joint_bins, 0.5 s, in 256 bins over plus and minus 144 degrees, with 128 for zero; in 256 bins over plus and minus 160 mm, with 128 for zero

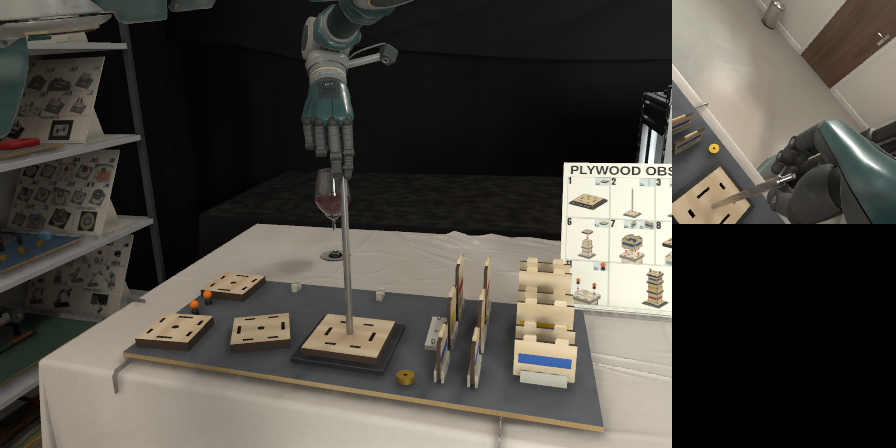R joints 97 49 -110 87 106 -110 -162, 470 -289 331, 1 0 -100, -94 -33 -1, 15, tips 15 32 124, 23 61 126, 6 62 125, -10 40 66, -22 39 60. Torso joints 806. Base. Camera -344 -565 498, 90 32 -29, 32 -95 -5

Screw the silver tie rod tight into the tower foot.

128 128 128 128 128 128 128 10 128 132 128 128 122 128 128 124 128 128 128 128 128 128 128 128 128 128 128
